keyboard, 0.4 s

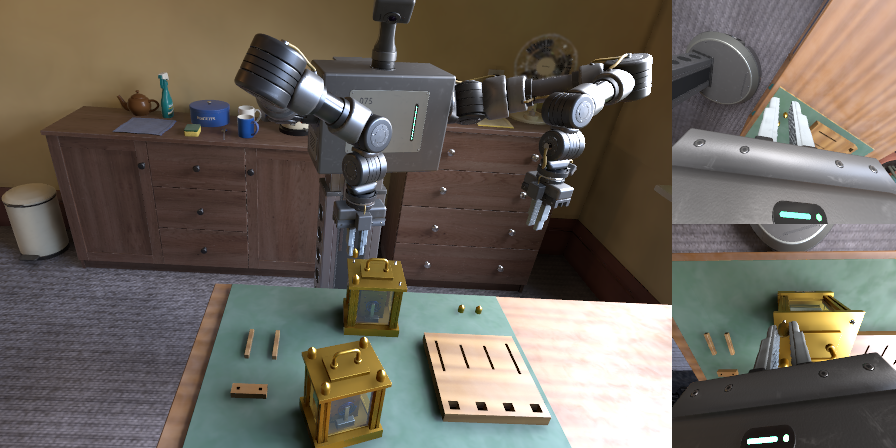R 85 571 879, 0 100 0, 97 0 23, 15. L 544 527 984, 0 100 0, 38 0 -92, 14. Base. Camera 765, 3 50 87, 100 -7 0

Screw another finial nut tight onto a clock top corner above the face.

R> f3 x15
